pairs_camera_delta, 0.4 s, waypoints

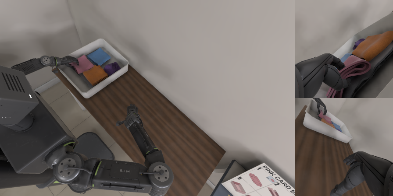R -112 103 954, -13 38 91, -5 -92 38, 78, tips 12 -6 104, 18 85 105, 3 84 105, -10 85 102, -23 84 88. L -546 -246 1146, 25 25 93, -79 62 4, 23, tips 12 -22 104, 17 -57 105, 4 -58 105, -11 -57 102, -23 -58 92. Base. Camera 1828, 13 -45 -89

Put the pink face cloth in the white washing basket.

R: position x=+0 y=+0 z=+0 rotation rx=+0.1 ry=+0.0 rz=+0.0 grip=-1 thumb thumb_x=+0 thumb_y=+0 thumb_z=+0 index index_x=+0 index_y=-1 index_z=+0 middle middle_x=+0 middle_y=+0 middle_z=-1 ring ring_x=+0 ring_y=-1 ring_z=+0 little little_x=+0 little_y=+0 little_z=+0 | L: position x=-7 y=+4 z=-9 rotation rx=-1.4 ry=-1.6 rz=+0.7 grip=+6 thumb thumb_x=+0 thumb_y=+3 thumb_z=+1 index index_x=+0 index_y=-2 index_z=+1 middle middle_x=+0 middle_y=-2 middle_z=+0 ring ring_x=+0 ring_y=-4 ring_z=+0 little little_x=+0 little_y=-4 little_z=+0
